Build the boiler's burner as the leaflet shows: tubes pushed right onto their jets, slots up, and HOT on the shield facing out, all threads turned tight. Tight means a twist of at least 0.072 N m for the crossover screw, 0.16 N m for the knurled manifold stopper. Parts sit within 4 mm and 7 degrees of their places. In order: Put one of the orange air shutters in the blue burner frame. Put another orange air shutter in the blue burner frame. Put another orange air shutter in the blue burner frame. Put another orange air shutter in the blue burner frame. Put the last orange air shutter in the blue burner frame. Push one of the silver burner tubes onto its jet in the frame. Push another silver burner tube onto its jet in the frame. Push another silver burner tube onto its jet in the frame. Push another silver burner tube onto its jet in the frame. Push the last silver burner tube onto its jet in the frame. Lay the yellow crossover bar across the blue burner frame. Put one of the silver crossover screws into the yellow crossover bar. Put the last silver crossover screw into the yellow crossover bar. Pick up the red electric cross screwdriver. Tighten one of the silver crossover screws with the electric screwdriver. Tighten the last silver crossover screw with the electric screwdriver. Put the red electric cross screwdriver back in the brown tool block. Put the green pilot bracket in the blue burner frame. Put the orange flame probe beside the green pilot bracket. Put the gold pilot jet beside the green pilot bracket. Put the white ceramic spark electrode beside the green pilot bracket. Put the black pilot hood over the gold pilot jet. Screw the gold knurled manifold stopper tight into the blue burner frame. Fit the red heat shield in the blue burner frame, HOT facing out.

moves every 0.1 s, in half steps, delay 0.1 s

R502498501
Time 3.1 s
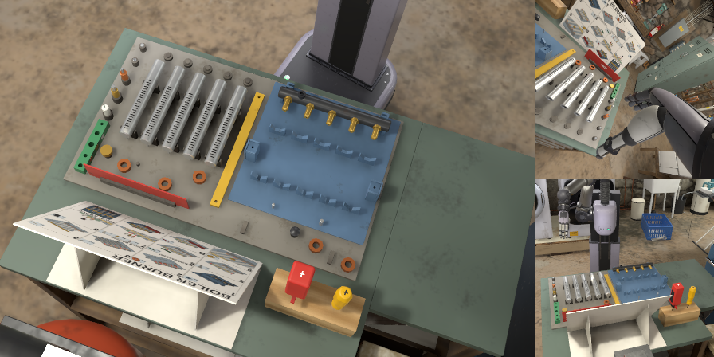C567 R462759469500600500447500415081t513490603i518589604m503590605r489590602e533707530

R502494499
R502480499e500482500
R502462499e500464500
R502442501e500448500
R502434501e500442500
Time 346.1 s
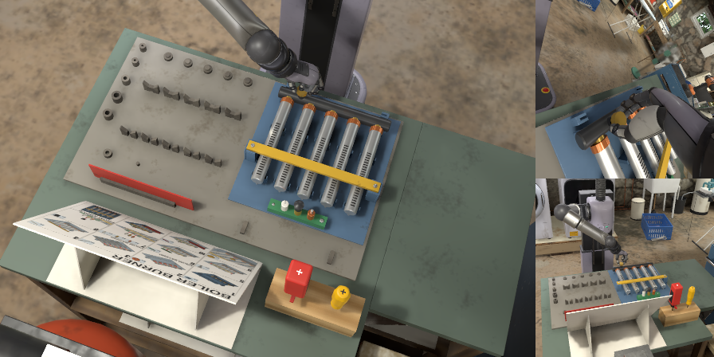C567 R532813434498600496598502482020t512523604i519554605m504555605r491536547e466721475

R502500501499618498500
R498500499498582501500
R498500499498548501500
hold
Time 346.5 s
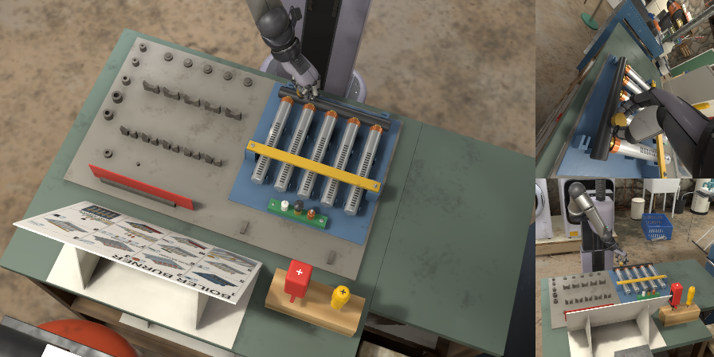C567 R532813434497600498570500429020t510522604i519553605m504555605r491536547e491704476

R498502501
hold
hold
Rt502515496i500494499m500492497
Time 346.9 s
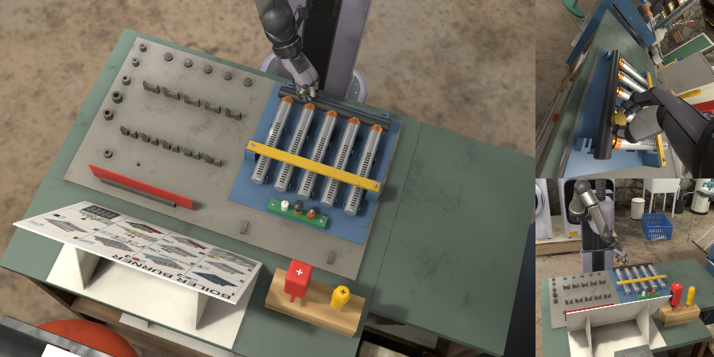C567 R532813434497600498566500425020t512523604i520555605m504556605r491536547e493704477

Rt500504499i500498500m500497499
Rt500499500i500501500m500501500
Rt500498500i499502500m500502500
Rt500497500i499503500m500503500
Rt500495500i500504500m500504500
Rt501494500i500506500m500506500r500499504
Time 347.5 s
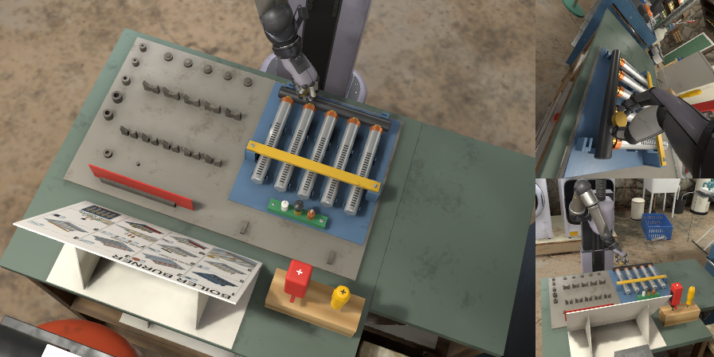C567 R532814434497600498566500425027t512519604i519558605m504559605r491536547e493704476

Rt501496500m501504500
Ri501503500r500500505
Rr500499505
R502498501500494500500
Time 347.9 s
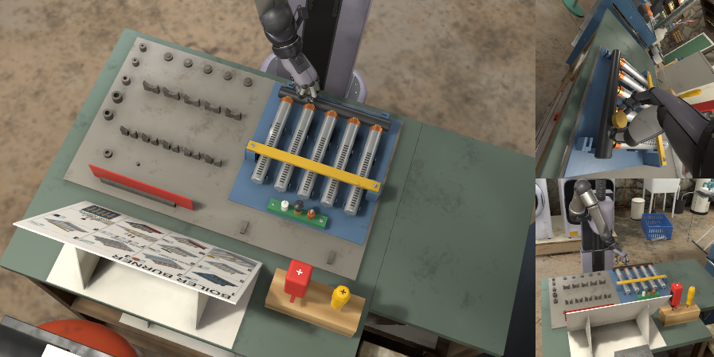C567 R532814434497600498566500425036t512515604i520563605m505563605r491535552e493704476

R502498501500476500500r500499503
R504500501500448500500
R504500501500410500500
R498502499500380500500e296664492
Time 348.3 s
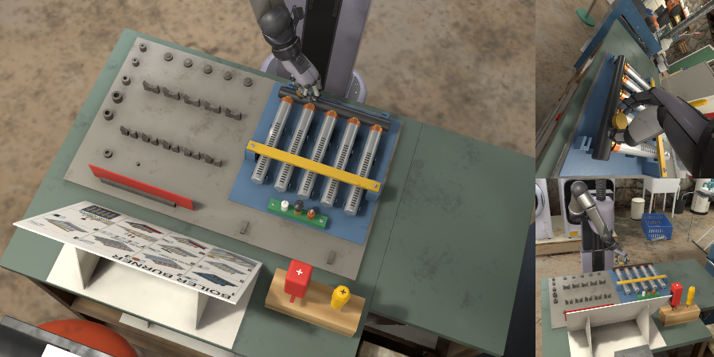C567 R533813435498600498581500442036t512515604i520563605m505563605r491534555e481709475

R489500495499362502500
R481500492498354501500
R487498494498350499500
R494498498501348498500
